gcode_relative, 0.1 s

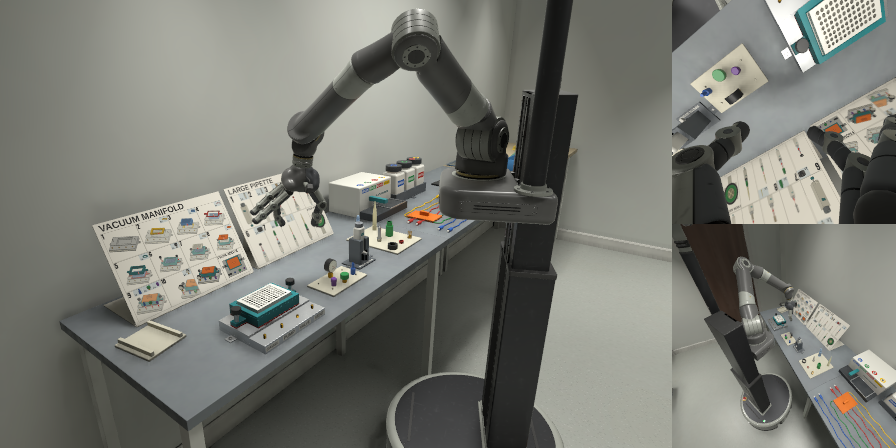R 585 92 1023, 16 -4 -99, 86 50 12, 79, tips 0 -59 176, 30 125 157, 0 43 178, -30 125 157. Base. Camera 171 1300 1467, 22 -91 -34, -97 -23 -1

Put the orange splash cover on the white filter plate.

G91 G1 X-5.0 Y-27.5 Z2.7 A0.6 B-1.4 C-4.6 S58.7
M100 (thumb) 0.0 2.9 0.0
M100 (middle) 0.0 -3.6 0.0
